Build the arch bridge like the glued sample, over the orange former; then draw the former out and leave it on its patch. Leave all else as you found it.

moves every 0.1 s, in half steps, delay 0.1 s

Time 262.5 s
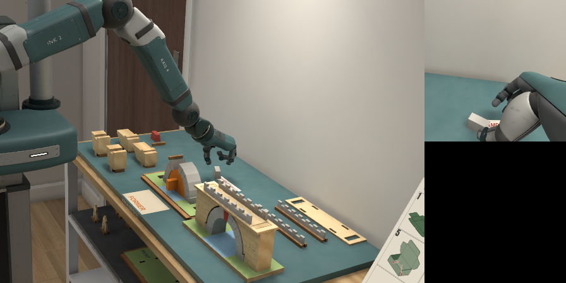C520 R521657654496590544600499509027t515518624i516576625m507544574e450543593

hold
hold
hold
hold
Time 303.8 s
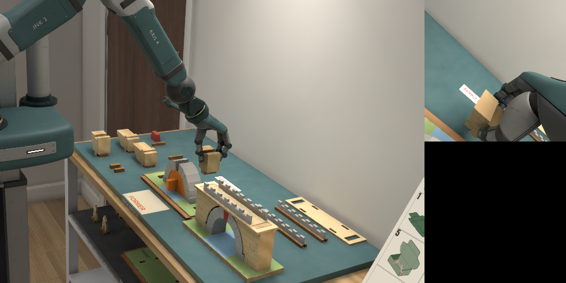C520 R513645633500600500586500550035t515519624i521570625m504570625e443525584

B542500499
B533500499
B522500500
B511500500
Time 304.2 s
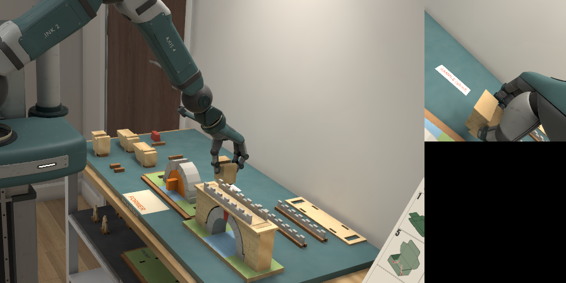C520 R525645614500600500587500550035t515519624i521570625m504569625e452525568

hold
hold
hold
hold
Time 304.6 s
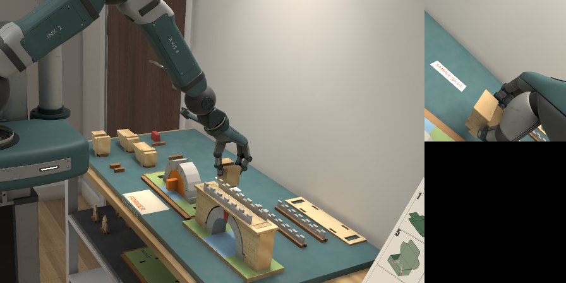C520 R526645612500600500587500550035t515519625i521570625m504569625e454525565

R470506481500498498500
R441514466
R434516461498498498500
R443518464498496498500
